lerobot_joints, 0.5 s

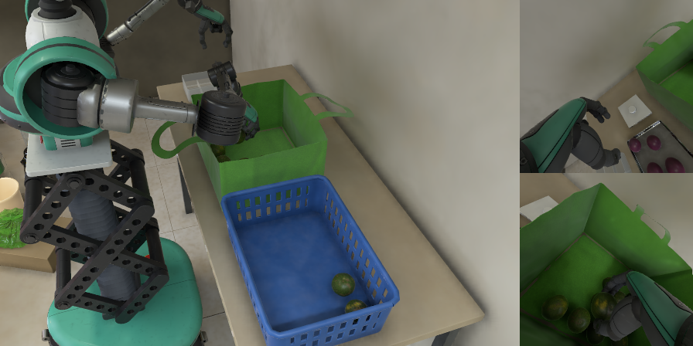R joints 80 15 -100 93 55 -76 86, 426 58 132, -32 0 -95, 95 -1 -32, 45, tips 15 16 124, 23 75 126, 6 78 125, -10 42 56, -22 42 51. L joints 5 40 19 120 44 -89 5, 446 388 268, -1 0 -100, -100 1 1, 57, tips 15 -11 124, 24 -82 126, 6 -83 125, -10 -41 66, -21 -40 59. Torso joints 288. Base. Camera 146 -1065 990, 22 72 -66, 95 -30 0
{"right_j1.pos": 79.5, "right_j2.pos": 14.5, "right_j3.pos": -99.8, "right_j4.pos": 93.0, "right_j5.pos": 55.4, "right_j6.pos": -75.9, "right_j7.pos": 86.0, "right_grip.pos": 47, "right_thumb_x.pos": 15.0, "right_thumb_y.pos": 16.2, "right_thumb_z.pos": 124.5, "right_index_x.pos": 23.4, "right_index_y.pos": 75.1, "right_index_z.pos": 125.5, "right_middle_x.pos": 6.1, "right_middle_y.pos": 77.7, "right_middle_z.pos": 125.3, "right_ring_x.pos": -10.0, "right_ring_y.pos": 42.2, "right_ring_z.pos": 56.0, "right_little_x.pos": -21.8, "right_little_y.pos": 42.0, "right_little_z.pos": 50.9, "left_j1.pos": 5.2, "left_j2.pos": 40.4, "left_j3.pos": 19.4, "left_j4.pos": 119.7, "left_j5.pos": 44.2, "left_j6.pos": -88.9, "left_j7.pos": 5.4, "left_grip.pos": 59, "left_thumb_x.pos": 15.0, "left_thumb_y.pos": -10.9, "left_thumb_z.pos": 124.3, "left_index_x.pos": 23.7, "left_index_y.pos": -82.3, "left_index_z.pos": 125.6, "left_middle_x.pos": 5.8, "left_middle_y.pos": -82.8, "left_middle_z.pos": 125.4, "left_ring_x.pos": -9.6, "left_ring_y.pos": -40.6, "left_ring_z.pos": 65.7, "left_little_x.pos": -20.9, "left_little_y.pos": -39.6, "left_little_z.pos": 59.2, "t1.pos": 287.9, "forward.pos": 0.0, "left.pos": 0.0, "turn_left.pos": 0.0}

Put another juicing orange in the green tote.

{"right_j1.pos": 70.8, "right_j2.pos": 4.1, "right_j3.pos": -104.7, "right_j4.pos": 75.0, "right_j5.pos": 49.6, "right_j6.pos": -66.5, "right_j7.pos": 85.7, "right_grip.pos": 32, "right_thumb_x.pos": 15.5, "right_thumb_y.pos": 20.7, "right_thumb_z.pos": 124.0, "right_index_x.pos": 23.4, "right_index_y.pos": 72.6, "right_index_z.pos": 125.0, "right_middle_x.pos": 6.1, "right_middle_y.pos": 74.7, "right_middle_z.pos": 124.8, "right_ring_x.pos": -10.1, "right_ring_y.pos": 42.4, "right_ring_z.pos": 55.8, "right_little_x.pos": -21.5, "right_little_y.pos": 42.0, "right_little_z.pos": 50.8, "left_j1.pos": 5.1, "left_j2.pos": 40.4, "left_j3.pos": 19.4, "left_j4.pos": 119.7, "left_j5.pos": 44.2, "left_j6.pos": -88.9, "left_j7.pos": 5.4, "left_grip.pos": 59, "left_thumb_x.pos": 15.2, "left_thumb_y.pos": -10.6, "left_thumb_z.pos": 124.3, "left_index_x.pos": 23.8, "left_index_y.pos": -82.3, "left_index_z.pos": 125.6, "left_middle_x.pos": 5.8, "left_middle_y.pos": -82.9, "left_middle_z.pos": 125.3, "left_ring_x.pos": -9.7, "left_ring_y.pos": -40.7, "left_ring_z.pos": 65.6, "left_little_x.pos": -20.6, "left_little_y.pos": -39.6, "left_little_z.pos": 59.1, "t1.pos": 288.3, "forward.pos": 0.0, "left.pos": -0.1, "turn_left.pos": 0.0}
